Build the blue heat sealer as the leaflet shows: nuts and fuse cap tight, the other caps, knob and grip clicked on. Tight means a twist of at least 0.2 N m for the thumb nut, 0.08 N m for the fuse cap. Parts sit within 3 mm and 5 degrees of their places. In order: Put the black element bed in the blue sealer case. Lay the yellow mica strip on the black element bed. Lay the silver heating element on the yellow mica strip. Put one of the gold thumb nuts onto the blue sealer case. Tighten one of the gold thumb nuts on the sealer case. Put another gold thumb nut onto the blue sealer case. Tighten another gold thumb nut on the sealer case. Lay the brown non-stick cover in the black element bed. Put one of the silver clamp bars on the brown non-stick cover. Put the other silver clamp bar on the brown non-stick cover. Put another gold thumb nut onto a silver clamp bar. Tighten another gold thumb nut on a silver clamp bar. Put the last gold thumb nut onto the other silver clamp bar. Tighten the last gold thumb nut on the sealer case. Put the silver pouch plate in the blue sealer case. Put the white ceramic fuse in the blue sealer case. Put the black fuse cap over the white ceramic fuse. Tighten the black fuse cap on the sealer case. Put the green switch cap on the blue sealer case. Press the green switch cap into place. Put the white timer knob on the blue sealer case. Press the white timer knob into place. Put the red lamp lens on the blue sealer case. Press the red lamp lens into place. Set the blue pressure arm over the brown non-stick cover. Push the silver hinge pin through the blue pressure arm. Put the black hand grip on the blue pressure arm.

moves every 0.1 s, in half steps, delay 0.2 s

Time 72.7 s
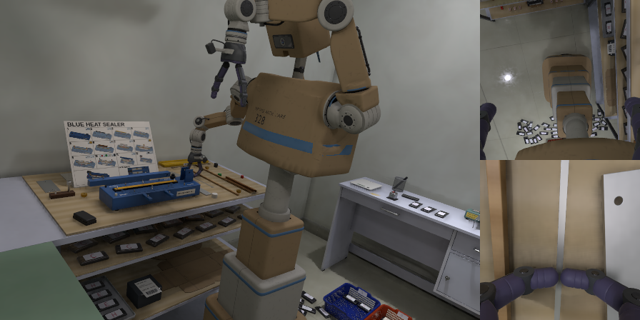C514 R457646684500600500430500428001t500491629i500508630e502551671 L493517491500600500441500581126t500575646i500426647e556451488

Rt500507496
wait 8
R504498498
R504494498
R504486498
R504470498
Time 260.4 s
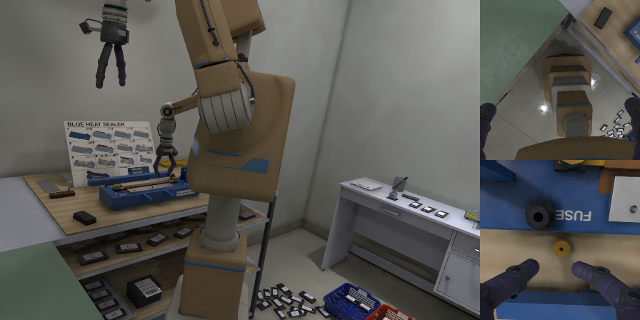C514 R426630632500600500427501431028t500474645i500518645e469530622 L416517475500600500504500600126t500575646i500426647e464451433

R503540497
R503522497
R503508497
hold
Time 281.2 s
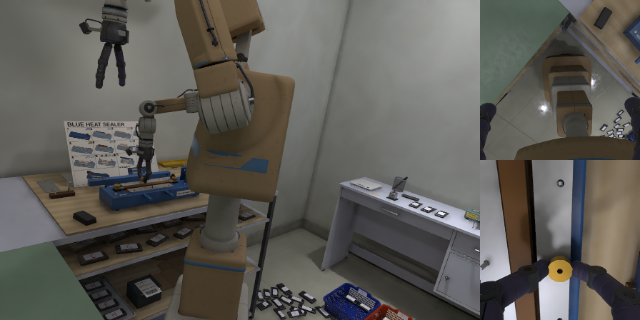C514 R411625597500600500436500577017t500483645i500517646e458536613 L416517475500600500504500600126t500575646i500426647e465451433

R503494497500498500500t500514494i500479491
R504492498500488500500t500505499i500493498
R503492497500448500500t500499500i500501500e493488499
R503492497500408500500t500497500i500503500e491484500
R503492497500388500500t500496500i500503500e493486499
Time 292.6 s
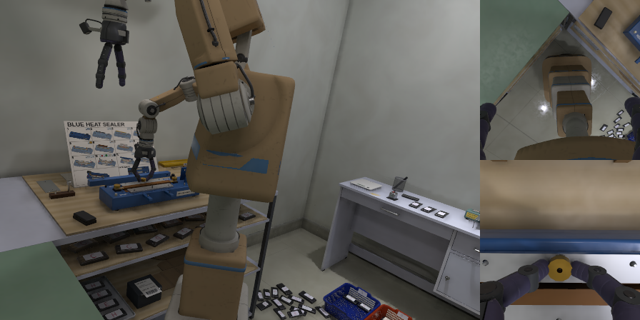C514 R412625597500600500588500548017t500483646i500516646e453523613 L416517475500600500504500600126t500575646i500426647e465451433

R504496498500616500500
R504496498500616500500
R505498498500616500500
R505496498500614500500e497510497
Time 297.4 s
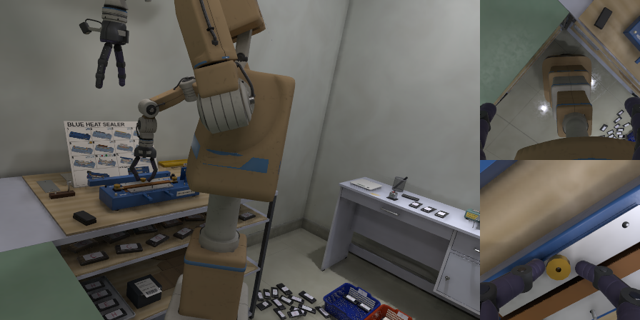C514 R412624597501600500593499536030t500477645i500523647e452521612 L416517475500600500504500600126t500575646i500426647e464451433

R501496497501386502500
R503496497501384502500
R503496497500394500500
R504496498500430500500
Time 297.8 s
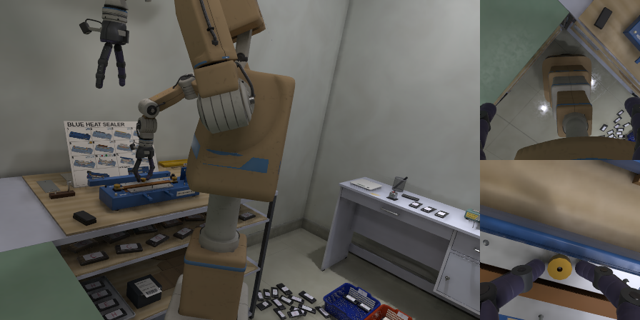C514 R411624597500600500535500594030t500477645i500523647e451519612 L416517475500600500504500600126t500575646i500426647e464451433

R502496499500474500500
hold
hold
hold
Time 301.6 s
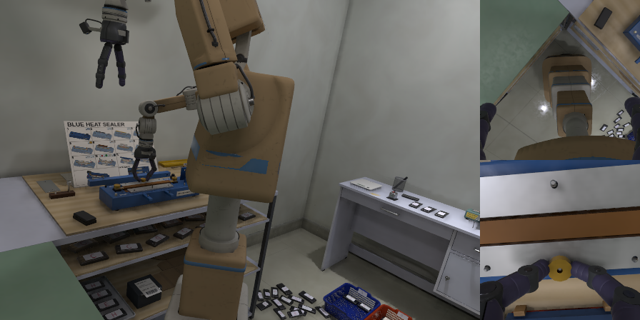C514 R411625597500600500415500447017t500483645i500516646e456532614 L416516475500600500504500600126t500575646i500426647e465451433

R501496497500532500500
hold
hold
R501496497500522500500
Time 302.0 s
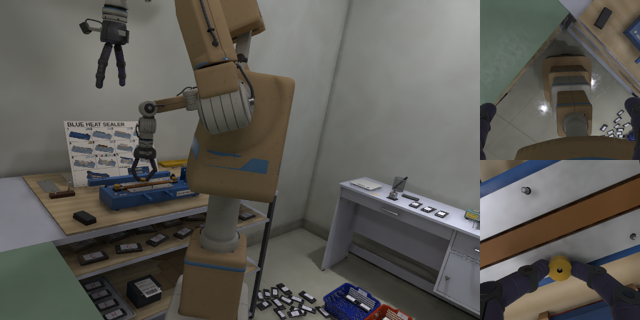C514 R411625597500600500405500468017t500482645i500516646e456533614 L416517475500600500504500600126t500575646i500426647e465451433

R501496497500544500500
R502496495500554500500
R502496490500550500500
R501496488500532500500
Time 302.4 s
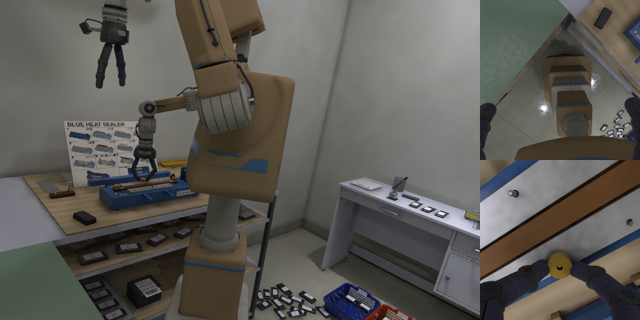C514 R411625598500600500400500492016t500483645i500515646e457534614 L416517475500600500504500600126t500575646i500426647e465451433

R501496488
hold
hold
R500494491498498501500t500520491i500472486
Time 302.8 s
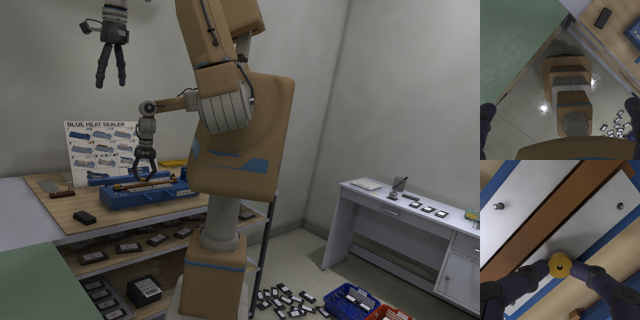C514 R411625598500600501400500507017t500483645i500516646e457534613 L416517475500600500504500600126t500575646i500426647e465451433

R502494490498490501500t500507498i500490497
R502494490500464500500t500499500i500501500
R502494490500438500500t500497500i500503500
R502494490498424501500t500495500i500504500
R502494495498424501500
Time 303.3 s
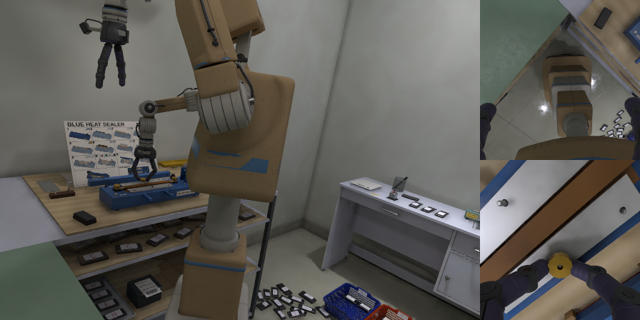C514 R411625598500600501401500489021t500481646i500518647e457534614 L416517475500600500504500600126t500575646i500426647e465451433

R502496499500454500500
Ri500502500
Ri500502500
R504496498500500500500i500502500
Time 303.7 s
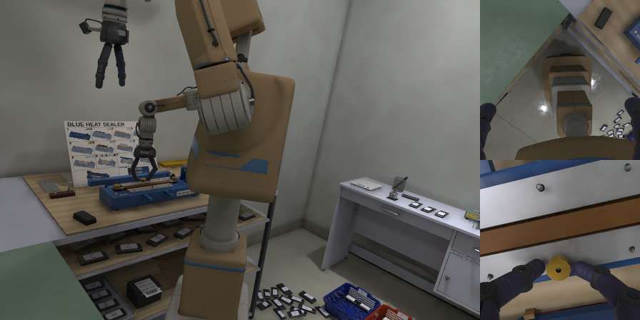C514 R411624597500600500414500449028t500477646i500521647e457533614 L416516475500600500504500600126t500575646i500426647e465451434

hold
Rt500505500i500495500
Ri500495500
R504498498500502500500i500495500
R504500498500504500500t500505500i500495500
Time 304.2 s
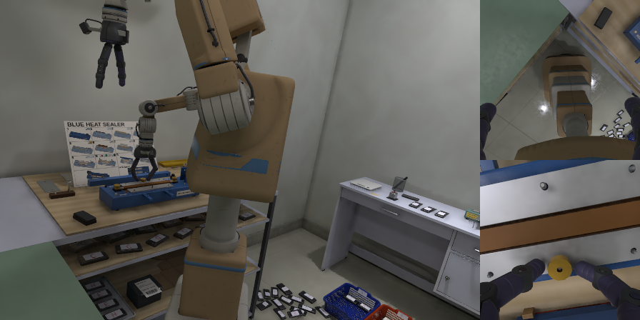C514 R411624597500600500414500449025t500479646i500521647e457533614 L416517475500600500504500600126t500575646i500426647e465451433

R504500498500504500500t500504499i500494498
R503498497502508499500t500513495i500479491
R503498497502510499500t500522489i500467482
Rt500525487i500463479
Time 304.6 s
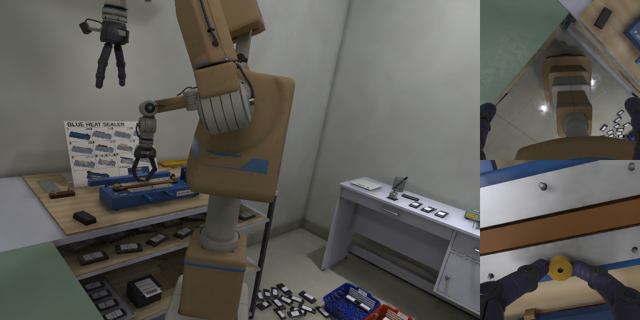C514 R412625597500600500413500451020t500482646i500518647e457533614 L416517475500600500504500600126t500575646i500426647e465451434

Rt500525487i500463479
hold
hold
R501496497500524500500t500524488
R501496497500544500500
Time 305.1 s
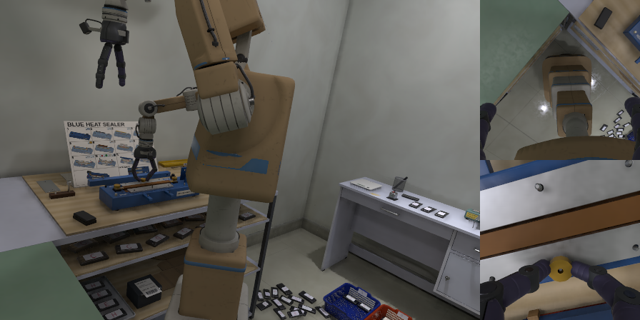C514 R412625597501600500411501455017t500484645i500517646e457533614 L416517475500600500504500600126t500575646i500426647e465451433

R501496497501552502500e497502497
R501496497501550502500
R501496497500532500500
hold
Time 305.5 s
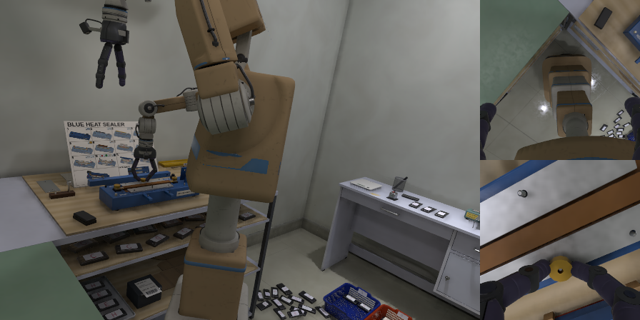C514 R412625597500600500402500483017t500483645i500517646e457534613 L416516475500600500504500600126t500575646i500426647e465451433

hold
R502496499501520502500
R502496499501538502500
R502496499500544500500
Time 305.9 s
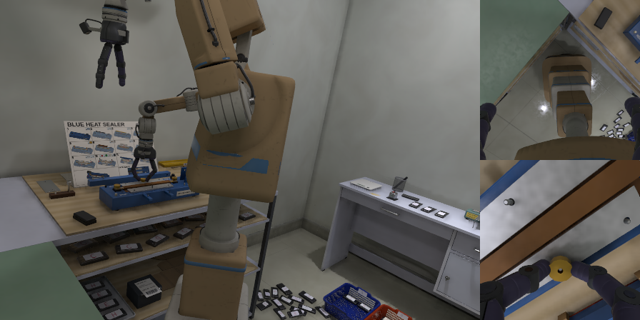C514 R412625597501600500400501493017t500483645i500517646e457534613 L416517475500600500504500600126t500575646i500426647e465451433

R502496499500542500500
R502496499500528500500
hold
hold
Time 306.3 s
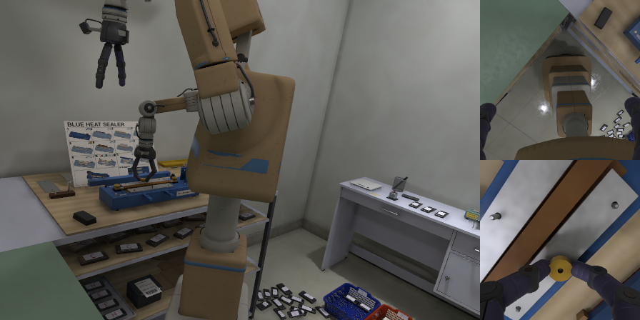C514 R412625597500600500402500521017t500483645i500517646e457535613 L416517475500600500504500600126t500575646i500426647e465451433

R501496497500520500500e495494498
R499496498500534500500
R499496498501526502500e492492497
hold
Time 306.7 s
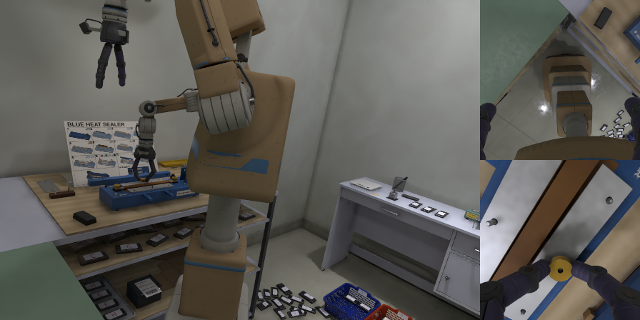C514 R411625597501600500405501531018t500483645i500517646e457534613 L416517475500600500504500600126t500575646i500426647e465451434

R503496503502504499500t500526487i500466480
hold
hold
Rt500520491i500473487
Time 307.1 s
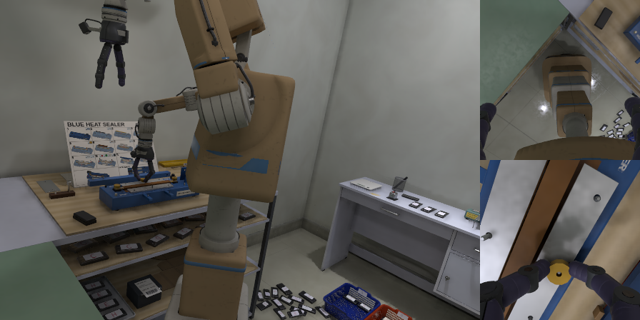C514 R411625596500600500408500539016t500483645i500515646e456533613 L416517475500600500504500600126t500575646i500426647e464451434

Rt500507498i500490497
Rt500499500i500501500
Rt500497500i500503500
Rt500496499i500504499
Rt500493500i500509500
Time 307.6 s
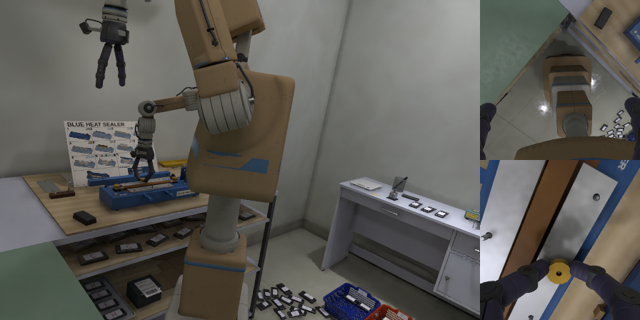C514 R411625596500600500408500539020t500481646i500517646e456533613 L416517475500600500504500600126t500575646i500426647e464451434

Rt500492500i500509500
Rt500496501i500506501
R503492497
R505468496
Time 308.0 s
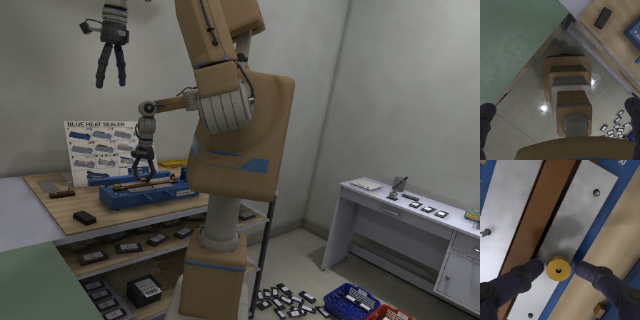C514 R411625597500600500408500539035t500474645i500525646e456533613 L416517475500600500504500600126t500575646i500426647e464451433

R509442500e506466513
R534426513500504500500e526446530
R564424526500508500500e553436544
R590444539500510500500e577446549
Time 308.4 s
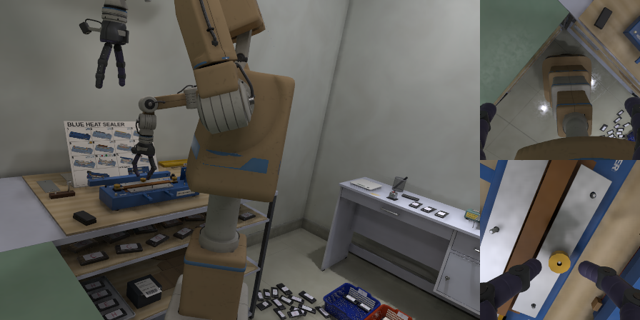C514 R412617597500600500408500539037t500473646i500527647e459526617 L416517475500600500504500600126t500575646i500426647e464451433

R605466545499510498500e595468545
R611480547499512498500
R613490548499512498500
R611494547499512498500
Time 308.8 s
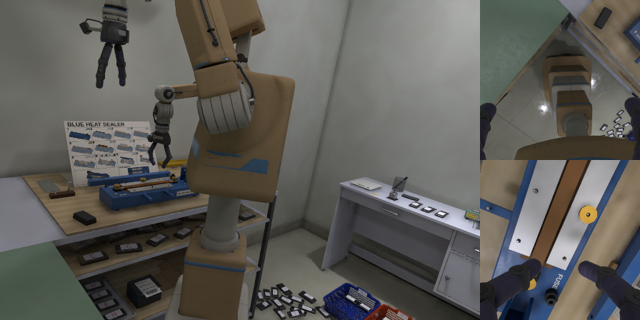C514 R431607607499600500411499546037t500473646i500527647e480519627 L416516475500600500504500600126t500575646i500426647e465451434

R612496551499512498500
R612496551499512498500
R612498549499512498500
R611498547500512500500e602472479
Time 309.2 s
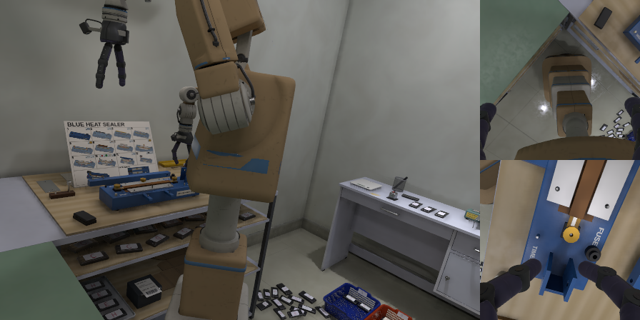C514 R455606618500600500415500553037t500473646i500527647e505516630 L416517475500600500504500600126t500575646i500426647e464451433

R612496549502512499500e600468473
R610494552502512499500e590478466
R609498548500514500500
R611502547500514500500
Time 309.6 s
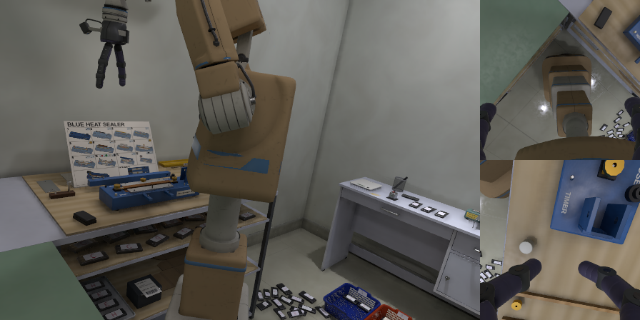C514 R478606629500600500421500561037t500473646i500527647e528511624 L416517475500600500504500600126t500575646i500426647e464451433

R609506548500512500500
R606518547500510500500
R601534545502510499500e529512481
R587558538502510499500e517534490
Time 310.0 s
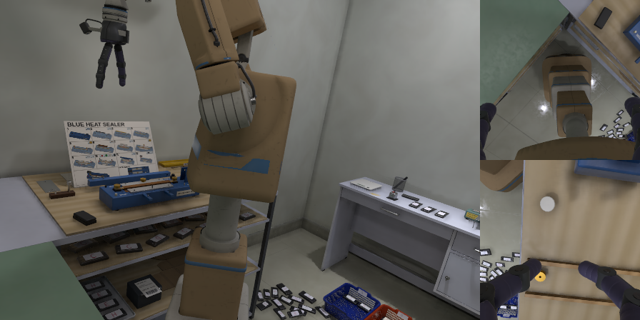C514 R501608640500600500427500568037t500473646i500526647e541508616 L416517475500600500504500600126t500575646i500426647e464451434

R565576528502508499500e500542504
R540574517e488548508
R518558507502502499500e488542508
R504532500e495532502
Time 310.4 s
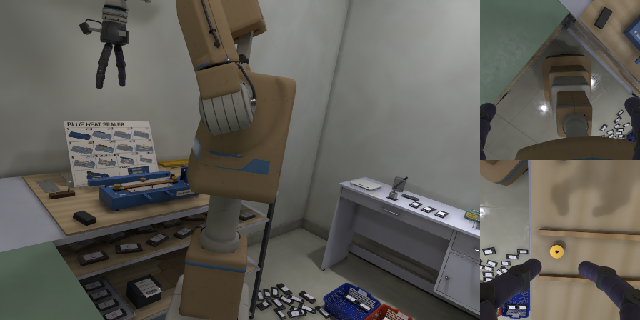C514 R518621648500600499431501572037t500473646i500526647e543515616 L416516475500600500504500600126t500575646i500426647e464451434

R501508497
hold
hold
R502522499
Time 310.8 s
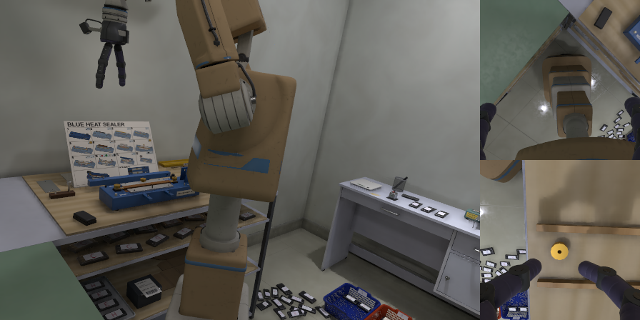C514 R519628648500600500432500573037t500473646i500526647e542519616 L416517475500600500504500600126t500575646i500426647e464451433

R503548501
R503556503
R504550500
R504532498
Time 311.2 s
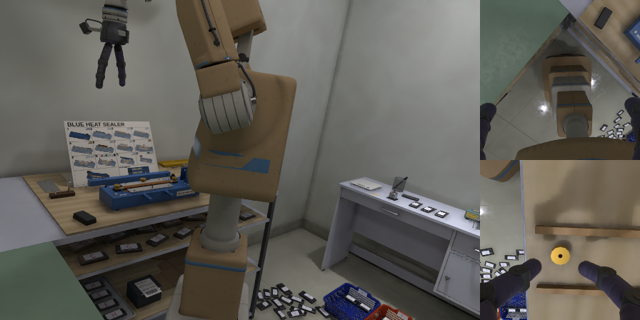C514 R519635648500600500432500573037t500473646i500526647e539525617 L416517475500600500504500600126t500575646i500426647e464451434

R503516497e498526496
R503504497e502514495
hold
hold
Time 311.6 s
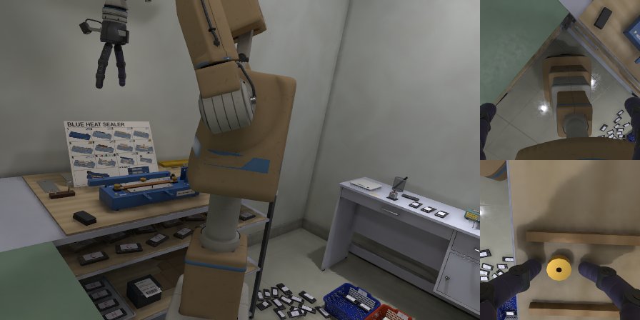C514 R520641649500600500432500573037t500473646i500526646e539530617 L416517475500600500504500600126t500575646i500426647e464451433

Ri500499500
Rt500506500i500495500
R504500498
R504502498i500495500e499512498
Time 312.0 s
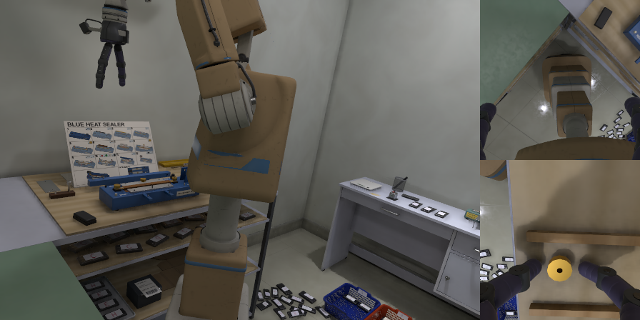C514 R520641649500600500432500573037t500473646i500526647e538530617 L416517475500600500504500600126t500575646i500426647e464451434

Rt500506500i500495500
Rt500506499i500495500
Rt500506499i500495500
Rt500506499i500495500
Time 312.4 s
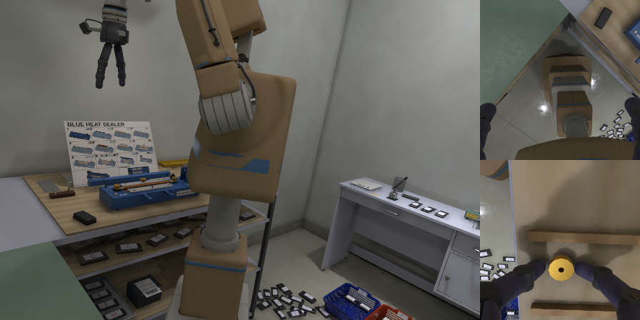C514 R520641648501600500432501573027t500478647i500521647e539531617 L416517475500600500504500600126t500575646i500426647e464451434

Rt500501500i500500501
Rt500505498i500493498
Rt500510496i500486495
R502500499t500513495i500481492
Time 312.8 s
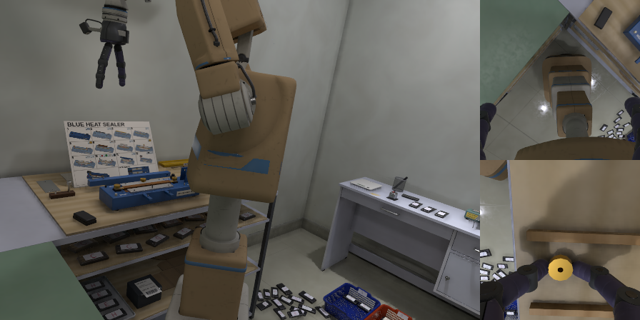C514 R520641649500600500431500573021t500481646i500519647e539531617 L416517475500600500504500600126t500575646i500426647e464451434

R503490497
R501474497i500482493e511492495
R500444496500496500500
R497414493500488500500
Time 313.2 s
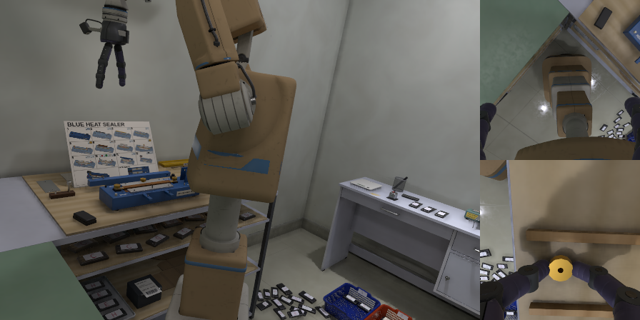C514 R520641649500600500432500573018t500483645i500518646e540530616 L416517475500600500504500600126t500575646i500426647e464451434

R485392485500466500500
R470392476500444500500
R457408467498422501500
R447436460498406501500
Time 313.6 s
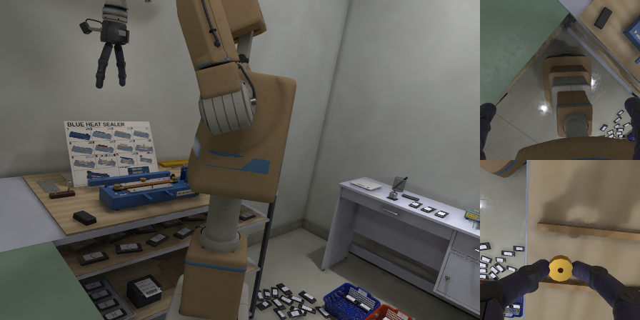C514 R518623647500600501420500560018t500483645i500518646e545515614 L416517475500600500504500600126t500575646i500426647e464452434

R445462459498398501500
R446480458498400501500
R446490458498398501500
R447494460500400500500e468496521
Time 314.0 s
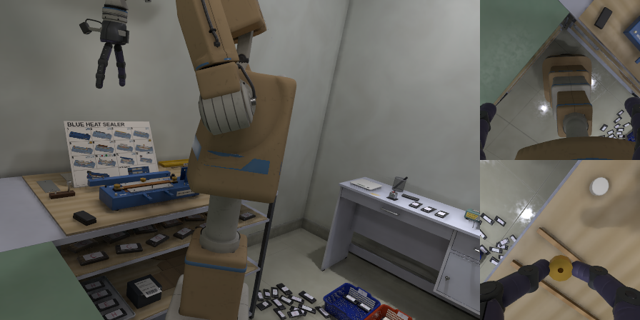C514 R506611639500600500400500496018t500483645i500518646e541506616 L416517475500600500504500600126t500575646i500426647e464452434

R446496458500400500500e466502522
R446496458500400500500e458504523
R445498459498400501500e456506524
R447498460498398501500e453508523
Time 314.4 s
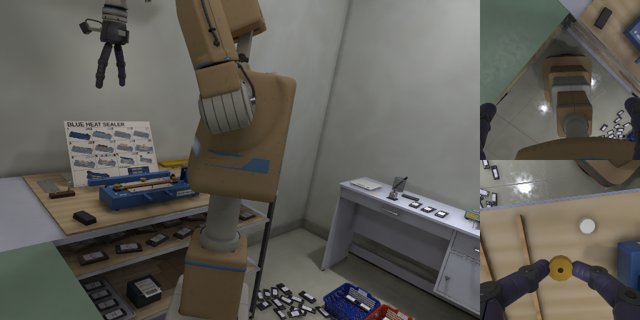C514 R495610631500600500429501430018t500483645i500518646e534505621 L416517475500600500504500600126t500575646i500426647e464451434

R447496460500398500500e455512522
R449496459500400500500
R446496458500400500500
R447498460500400500500
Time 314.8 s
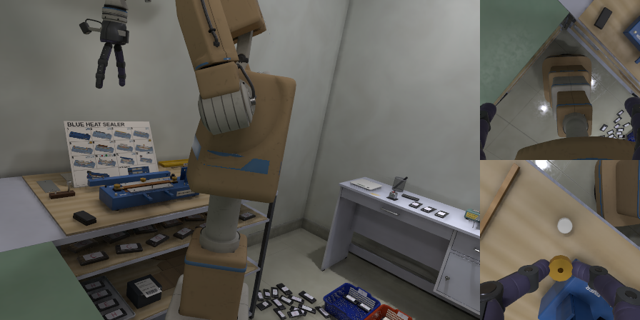C514 R483610623500600500496500400018t500483645i500518646e524507625 L416517475500600500504500600126t500575646i500426647e464451434

R447498460500400500500
R447496460498402501500
R447496460498402501500
R446496458501398502500
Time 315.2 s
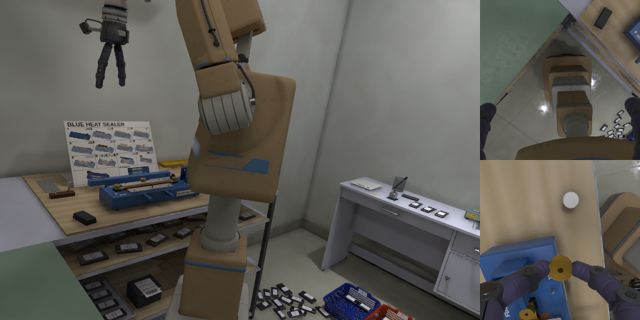C514 R471610615501600500565500424018t500483645i500518646e512511629 L416517475500600500504500600126t500575646i500426647e464451434

R446496458501398502500
R446498458500400500500
R446498458500400500500
R447496460500400500500
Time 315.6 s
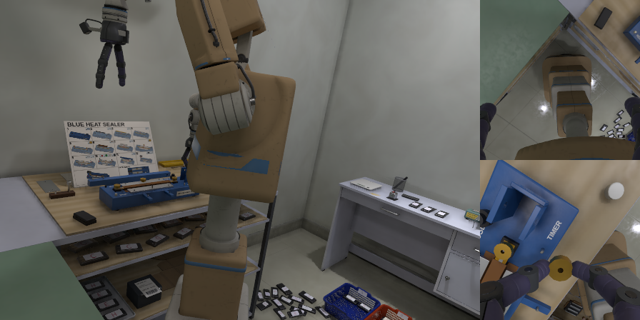C514 R459610606500600500599500489018t500483645i500518646e498517630 L416517475500600500504500600126t500575646i500426647e464451434

R447496460500398500500e428520490
R446496458501398502500e428514486
R445496461501400502500e431512483
R449498459500400500500e429506479
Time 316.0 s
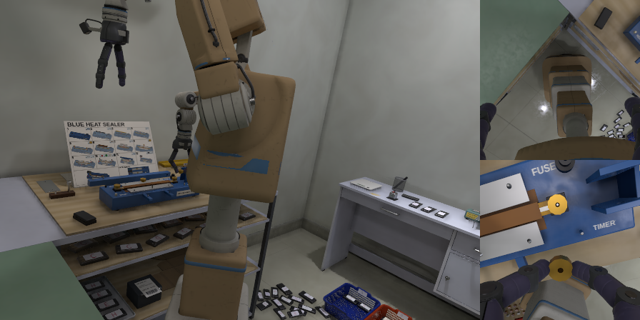C514 R448610598501600500581500559018t500483645i500517646e483522628 L416517475500600500504500600126t500575646i500426647e464451433

R448500457500398500500e425492474
R447504460501400502500e428488471
R445512461501398502500e433496468
R450522461500402500500e439508466
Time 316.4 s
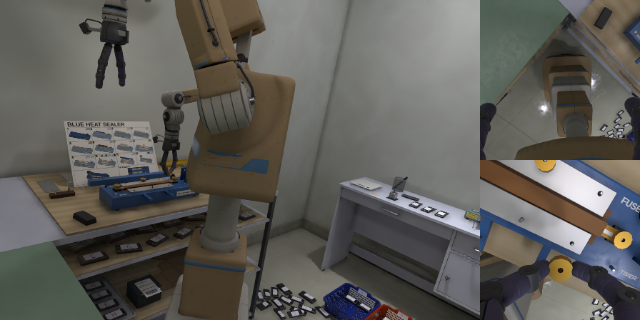C514 R436611590501600500520500598018t500483645i500517646e468521623 L416517475500600500504500600126t500575646i500426647e464451434

R462536469498426501500e454516470
R475544478498448501500e467522475
R491528491501474502500
R500508496501492502500
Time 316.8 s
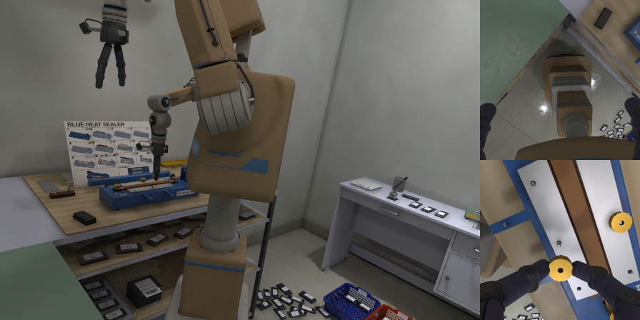C514 R426618583501600500459500591018t500483645i500517646e457524616 L416517475500600500504500600126t500575646i500426647e464451434

hold
hold
R502500499500500504500
R503502501499500507500
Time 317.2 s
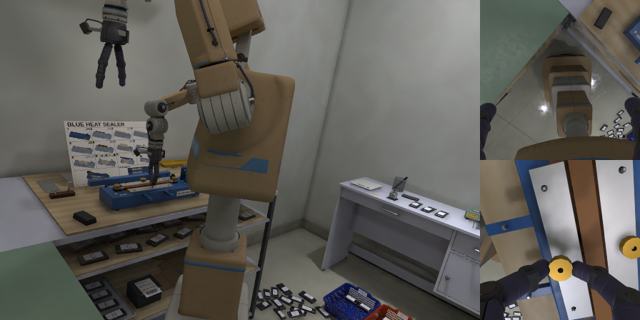C514 R425621582500600500452500588018t500483645i500517646e457525616 L416517475500600500504500600126t500575646i500426647e464451433

R504506500
R504508498
R501510497
R501508497
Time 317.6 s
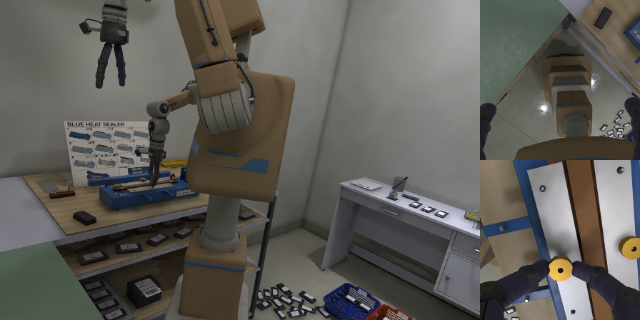C514 R425622582497600500452499588018t500483645i500517646e458526617 L416517475500600500504500600126t500575646i500426647e464451433

R503504497
hold
hold
hold
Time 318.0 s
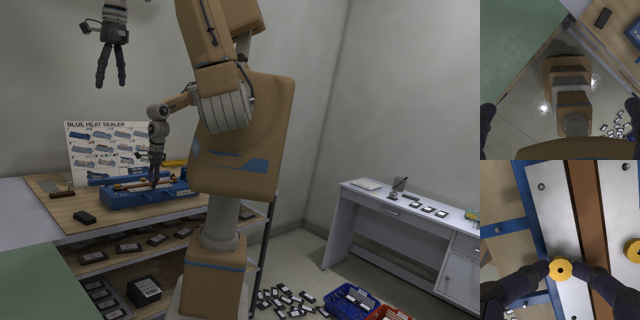C514 R425624582497600500453499588018t500483645i500518646e458527616 L416517475500600500504500600126t500575646i500426647e464451433

R501496497499546498500
R498496496498594496500
R498498496498614496500
R498498496501612497500
